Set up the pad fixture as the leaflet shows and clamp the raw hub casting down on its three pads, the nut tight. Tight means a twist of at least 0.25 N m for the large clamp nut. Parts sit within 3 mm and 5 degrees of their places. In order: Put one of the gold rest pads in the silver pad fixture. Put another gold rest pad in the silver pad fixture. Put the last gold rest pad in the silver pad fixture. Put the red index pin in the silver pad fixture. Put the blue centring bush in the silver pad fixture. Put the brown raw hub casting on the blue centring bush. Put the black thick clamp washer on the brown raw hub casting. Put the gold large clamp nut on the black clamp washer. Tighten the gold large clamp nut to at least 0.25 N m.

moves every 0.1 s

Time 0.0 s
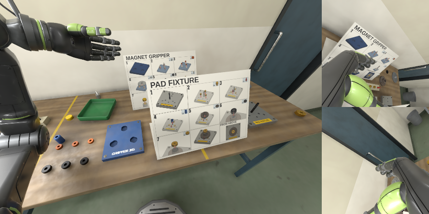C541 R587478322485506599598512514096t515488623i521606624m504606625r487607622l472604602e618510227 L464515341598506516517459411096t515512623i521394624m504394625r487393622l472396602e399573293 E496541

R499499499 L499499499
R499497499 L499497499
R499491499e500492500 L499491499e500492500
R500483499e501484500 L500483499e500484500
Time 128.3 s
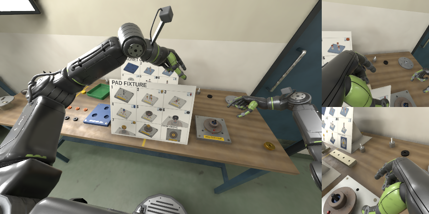C544 R600604351428568485479500598040t515509624i515584625m507544574r490540566l479539560e616582265 L521549352572568487483500402040t515491624i515415625m506457574r490460566l478461559e416551316 E510544

L480499502
L490499500
hold
hold
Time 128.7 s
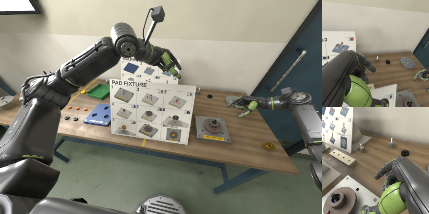C544 R601604351428568485479500598040t515509624i515584625m507544574r490540566l479539560e615582265 L517549352572568487483500402040t515491624i515415625m506457574r490460566l478461559e412552315 E510544

hold
B501494505
L498499499 B502484513
B503474522
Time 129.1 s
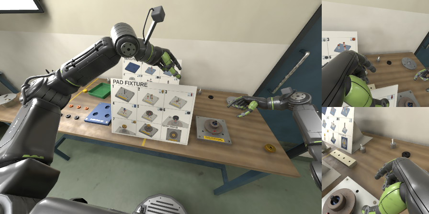C544 R601604351429569485479500598040t515509624i515584625m507544574r490540566l479539560e616582264 L518549352573568487483500402040t515491624i515415625m506457574r490460566l478461559e414552315 E510544

B505464529
B507455536
B508449542
B508446545
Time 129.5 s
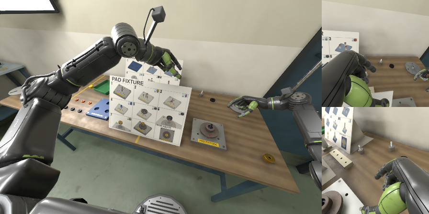C544 R601604351428568485480500598040t515509624i515584625m507544574r490540566l479539560e613582263 L518549352572568487483500402040t515491624i515415625m506457574r490460566l478461559e411552317 E510544

B508445546
B508446545
B508449543
B507454539
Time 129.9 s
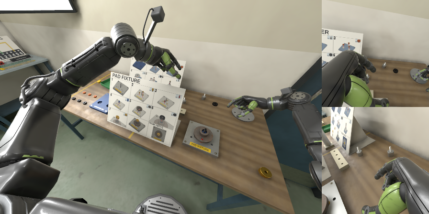C544 R600604351428568485479500598040t515509624i515584625m507544574r490540566l479539560e613582264 L517549352572568487483500402040t515491624i515415625m506457574r490460566l478461559e410552316 E510544

B506460533
B504469525
B503480516
B501491507
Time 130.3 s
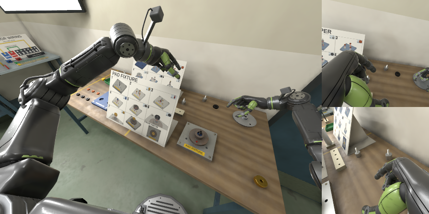C544 R599605351428568485479500598040t515509624i515584625m507544574r490540566l479539560e613582265 L516549352572568487483500402040t515491624i515415625m506457574r490460566l478461559e410552315 E510544

hold
hold
hold
hold
